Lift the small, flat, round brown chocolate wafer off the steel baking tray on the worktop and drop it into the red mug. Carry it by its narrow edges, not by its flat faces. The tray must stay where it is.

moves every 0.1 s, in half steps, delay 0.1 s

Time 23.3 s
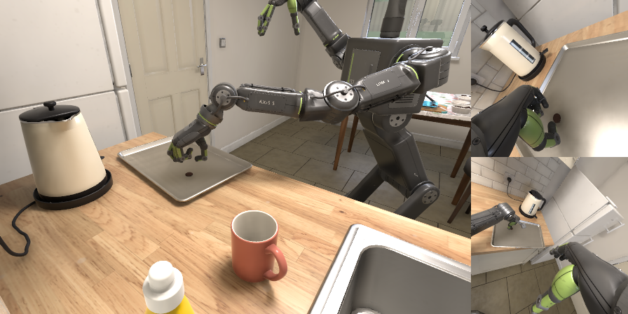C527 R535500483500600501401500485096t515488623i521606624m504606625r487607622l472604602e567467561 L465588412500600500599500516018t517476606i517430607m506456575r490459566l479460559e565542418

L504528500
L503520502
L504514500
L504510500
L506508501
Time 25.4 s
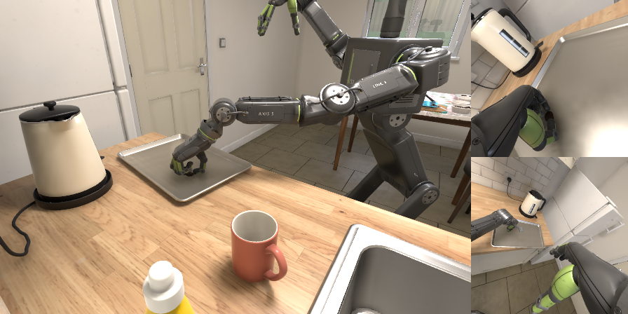C527 R535500483500600501401500485096t515488623i521606624m504606625r487607622l472604602e567467561 L464596411500600500599500516008t517470606i518438608m506456574r490459566l479460559e564544420

L506496501
L506490501t501497499i501505499m500500497r500500497
L504484500t500497499m500500497r500500497l500500498
L504476500m500500497l500500498
L506464501m500500497r500500497l500499498
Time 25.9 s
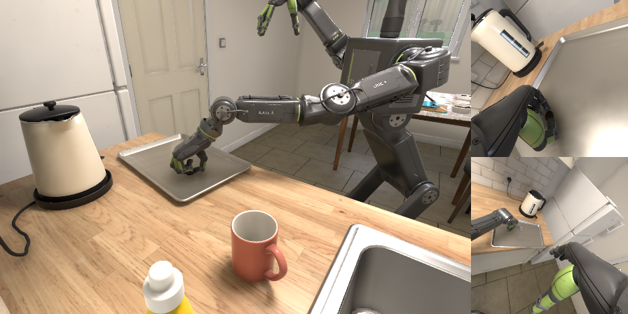C527 R535500483500600501401500485096t515488623i521606624m504606625r487607622l472604602e567467561 L464593411500600500599500516008t518470607i518438608m506456569r490460561l479460555e565543419

L506456501
L503452502m500500497r499499498l500499498
L503452502
L506462501
L504474500m500499499r500499499l500500499
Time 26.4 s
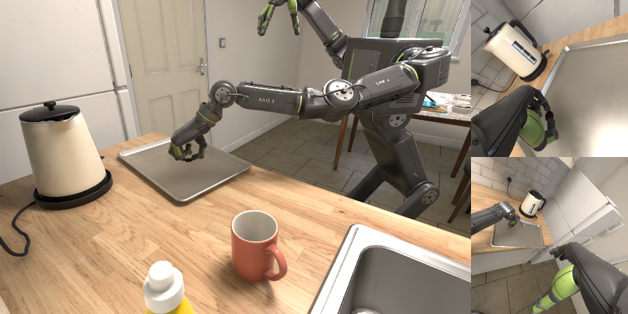C527 R535500483500600501401500485096t515488623i521606624m504606625r487607622l472604602e567467561 L465582411500600500599500516008t518470607i518438608m506456566r490459558l478459553e565540417

L504488500
hold
hold
L509484492
L516470479
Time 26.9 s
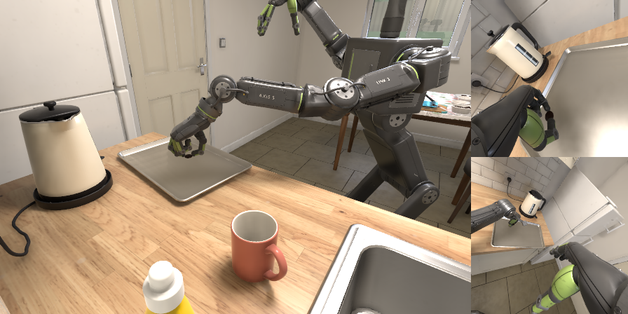C527 R535500483500600501401500485096t515488623i521606624m504606625r487607622l472604602e567467561 L465580410500600500599500516008t518470607i518438608m506455565r490458558l478459552e565539416

L525462464
L533462445
L541466429
L546470418
L550474416
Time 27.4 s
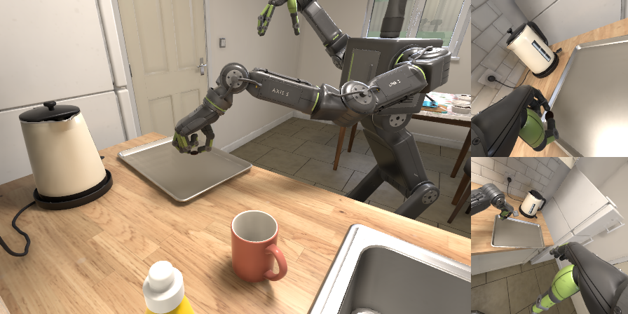C527 R535500483500600501401500485096t515488623i521606624m504606625r487607622l472604602e567467561 L474570394500600500599500516008t518470607i518438608m506455565r490458558l478459552e572540402

L551478414e535494446
L549484413
L549486413
L549490413
L549492413
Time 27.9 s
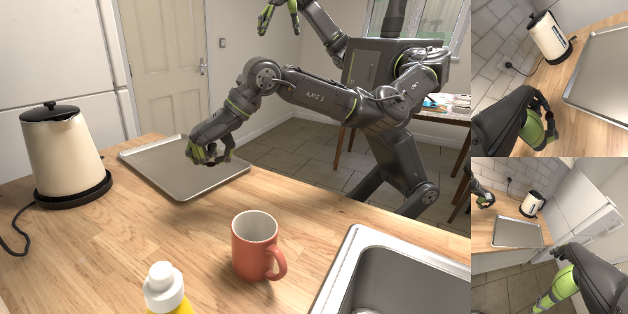C527 R535500483500600501401500485096t515488623i521606624m504606625r487607622l472604602e567467561 L486567372500600500599500516008t518470607i518438608m506455565r490458558l478459552e580539391

L549494413
L551498414
L549498413
L547500417
L543502428
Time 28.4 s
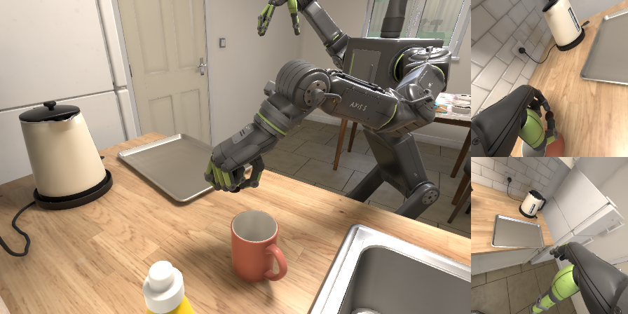C527 R535500483500600501401500485096t515488623i521606624m504606625r487607622l472604602e567467561 L501567344500600500599500516008t518470607i518438608m506455565r490458558l478459552e588536382

L536506440
L528504454
L521504471
L513502485
L508502493
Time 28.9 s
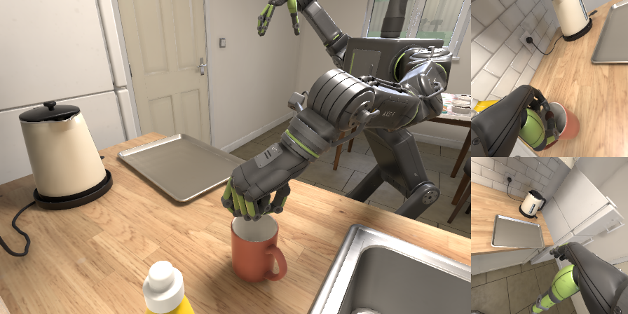C527 R535500483500600501401500485096t515488623i521606624m504606625r487607622l472604602e567467561 L507569333500600500599500516008t518470607i518438608m506455565r490458558l478459552e589532381

L505498499
hold
hold
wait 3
L502498508
hold
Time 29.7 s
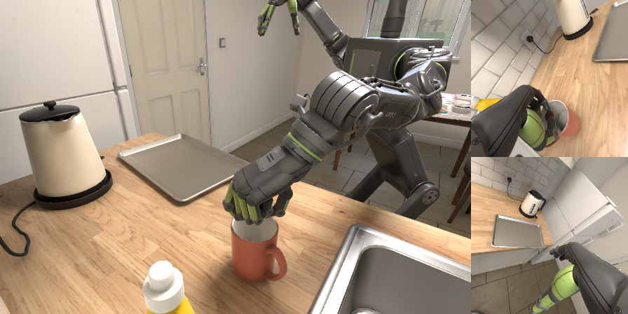C527 R535500483500600501401500485096t515488623i521606624m504606625r487607622l472604602e567467561 L508569332500600500599500516008t518470607i518438608m506455565r490458558l478459552e589531381

hold
hold
Lt500499499i500502499
Lt499500500i500501500
Lt500502500i500498500
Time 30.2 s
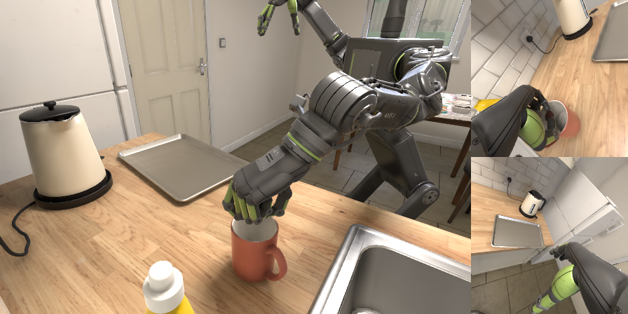C527 R535500483500600501401500485096t515488623i521606624m504606625r487607622l472604602e567467561 L508569332500600500599500516008t518470607i518438608m506455565r490458558l478459552e589531381

Lt500505501i500495500
Lt499510500i499489500m500501502r500500502l500500502
Lt497511500i498487500m500501505r500501504l500500503
Lt498508499m500501507l500500503
Lm500500506r500500504l501502505
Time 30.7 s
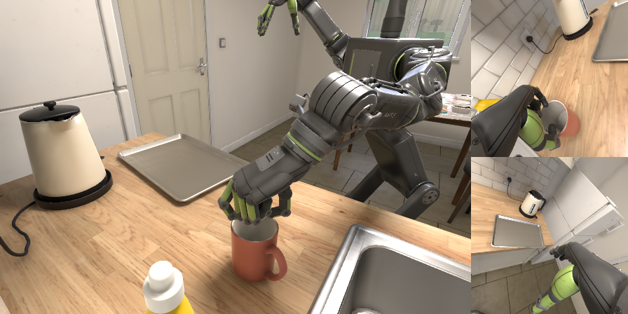C527 R535500483500600501401500485096t515488623i521606624m504606625r487607622l472604602e567467561 L508569332500600500599500516025t516481607i517426608m506456568r490459561l478459555e589531381

Lt501501500m500500504l501502503
Li500500499r500500502l501501503
L506484506m500500501r500500502
L509464508
L519446515r500501501
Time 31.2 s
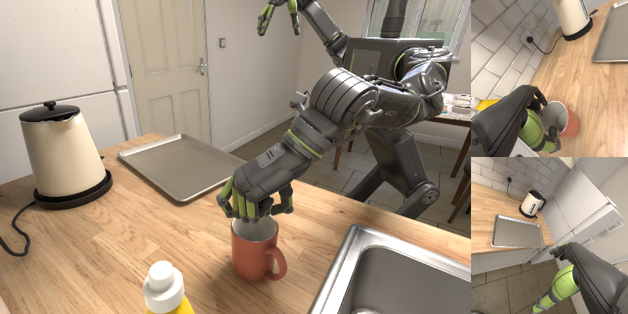C527 R535500483500600501401500485096t515488623i521606624m504606625r487607622l472604602e567467561 L508566332500600500599500516028t516483607i516423607m506457574r490459565l479461559e590531381

L535436527r500501501
L549438535e555516464
R503498502 L555446541e561512466
L555458541
L546472536
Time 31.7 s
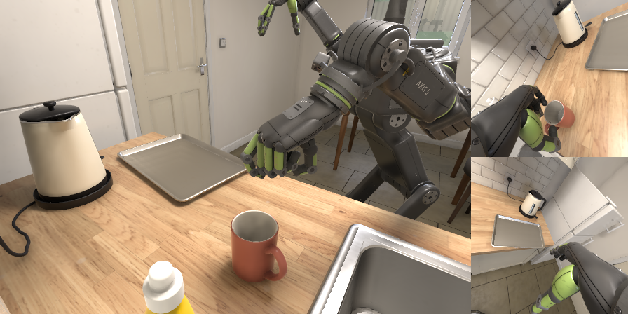C527 R535500483500600501401500485096t515488623i521606624m504606625r487607622l472604602e567467561 L520551341500600499599501516028t516483607i516423607m506456574r490460566l479461559e605535372

L531484527
L515492513
hold
hold
hold
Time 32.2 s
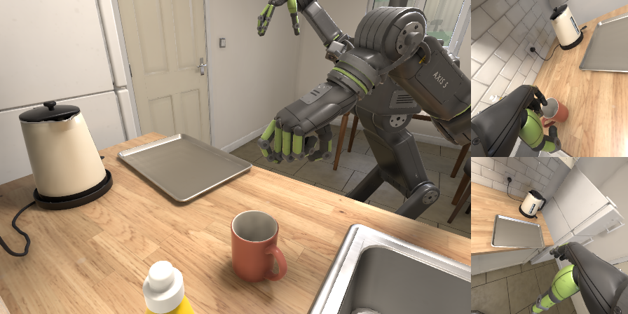C527 R535500483500600501401500485096t515488623i521606624m504606625r487607622l472604602e567467561 L524549344500600500599500516028t516483607i516423607m506456574r490460566l479461559e609536370

L502496504
hold
hold
hold
hold
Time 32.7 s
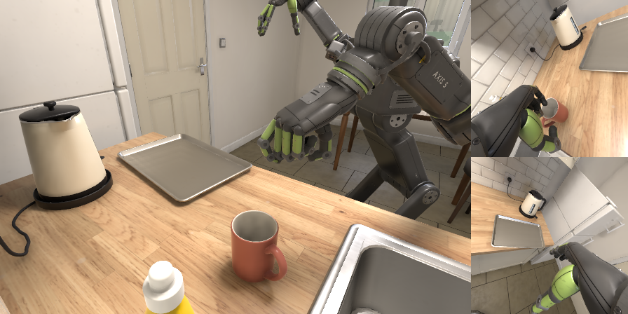C527 R535500483500600501401500485096t515488623i521606624m504606625r487607622l472604602e567467561 L524549344500600500599500516028t516483607i516423607m506456574r490460566l479461559e609536370

hold
hold
hold
hold
hold
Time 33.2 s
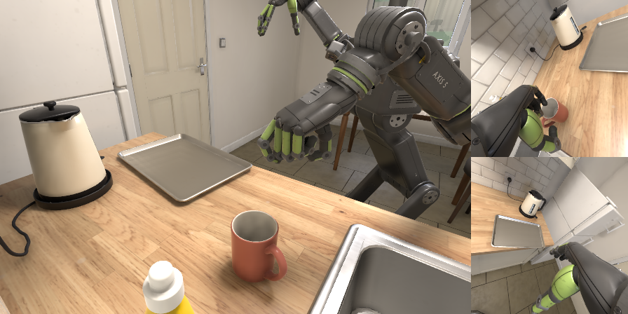C527 R535500483500600501401500485096t515488623i521606624m504606625r487607622l472604602e567467561 L524549344500600500599500516028t516483607i516423607m506456574r490460566l479461559e609536370

done
